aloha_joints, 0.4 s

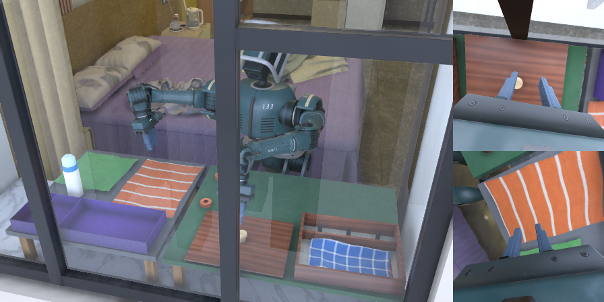R joints 102 59 -77 95 -71 108 -52, 444 -293 149, -4 18 -98, 100 7 -2, 29. L joints 104 15 -96 43 91 -81 -149, 687 165 115, 34 2 -94, 4 -100 0, 45. Torso joints 199. Base. Camera 1746 667 1053, -77 -38 -51, -43 90 -1
[1.813, 0.254, -1.680, 0.755, 1.584, -1.410, -2.593, 0.41, 1.782, 1.028, -1.345, 1.650, -1.246, 1.877, -0.910, 0.26, 0.199, 0.000, 0.000, 0.000]

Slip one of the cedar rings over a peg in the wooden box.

[1.813, 0.258, -1.679, 0.762, 1.584, -1.409, -2.591, 0.41, 1.782, 1.028, -1.345, 1.649, -1.247, 1.878, -0.910, 0.26, 0.199, 0.000, -0.003, -0.024]
